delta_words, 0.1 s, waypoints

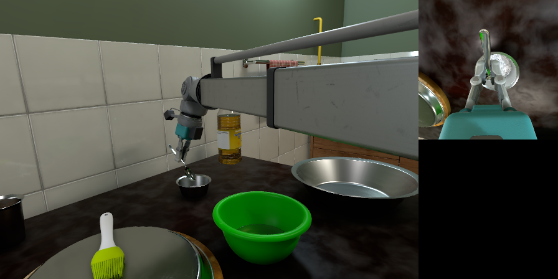R -92 214 731, -30 95 4, 62 17 76, 5. Camera 1076, -1 22 98, 100 5 0

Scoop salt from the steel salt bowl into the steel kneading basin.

R down 38 ccw 1 close 5
